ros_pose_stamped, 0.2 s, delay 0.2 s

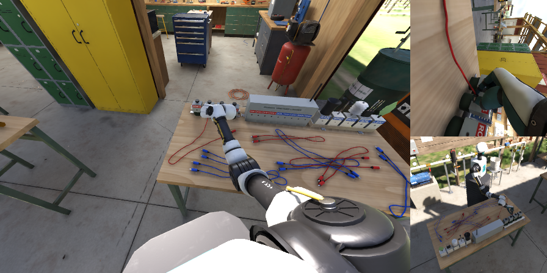R 696 -305 63, 65 -37 -66, 49 87 0, 0, tips 17 37 124, 16 53 125, 7 44 67, -9 40 59, -21 39 54. Base. Head -22 48. Camera 68 -31 635, 61 -25 -75, -37 -93 0
pose: {position: {x: 0.6961, y: -0.3052, z: 0.0627}, orientation: {x: 0.231, y: 0.882, z: -0.104, w: 0.397}}
gripper: {position: 0.0000}
thumb: {thumb_x: 0.0167, thumb_y: 0.0366, thumb_z: 0.1244}
index: {index_x: 0.0164, index_y: 0.0533, index_z: 0.1254}
middle: {middle_x: 0.0067, middle_y: 0.0436, middle_z: 0.0667}
ring: {ring_x: -0.0094, ring_y: 0.0404, ring_z: 0.0594}
little: {little_x: -0.0210, little_y: 0.0394, little_z: 0.0538}
base: {forward: 0.0000, left: 0.0000, turn_left: 0.000}
head: {pan: -0.383, tilt: 0.838}

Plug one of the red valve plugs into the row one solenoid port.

pose: {position: {x: 0.7068, y: -0.3149, z: 0.0677}, orientation: {x: 0.232, y: 0.879, z: -0.106, w: 0.402}}
thumb: {thumb_x: 0.0160, thumb_y: 0.0509, thumb_z: 0.1194}
index: {index_x: 0.0184, index_y: 0.0398, index_z: 0.1205}
middle: {middle_x: 0.0068, middle_y: 0.0447, middle_z: 0.0630}
ring: {ring_x: -0.0100, ring_y: 0.0420, ring_z: 0.0559}
little: {little_x: -0.0213, little_y: 0.0412, little_z: 0.0516}
base: {forward: 0.0001, left: -0.0001, turn_left: 0.000}
